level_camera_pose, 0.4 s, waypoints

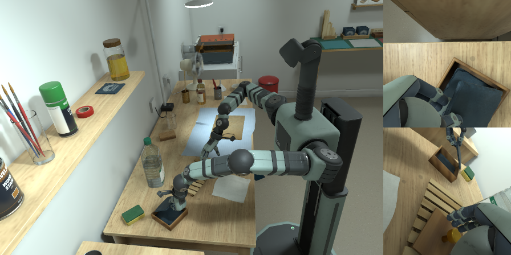R 6 976 1177, 0 100 0, -82 0 -57, 81, tips 13 -10 103, 18 89 104, 3 90 105, -11 90 102. L -195 971 880, -56 55 62, -37 -83 42, 0, tips 13 -34 104, 18 -46 105, 5 -44 105, -10 -43 101. Base. Camera 1858, -6 54 84, 99 10 0
R501744544500600500418500443081t500500500i500500500m500500500r500500500 L451743470444555562463417542000t500500500i500500500m500500500r500500500 B500500500

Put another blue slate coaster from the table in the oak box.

R502744544i500500501r500499500 L451745470450556566466417545000t500467479i498524486m500512493r500502499
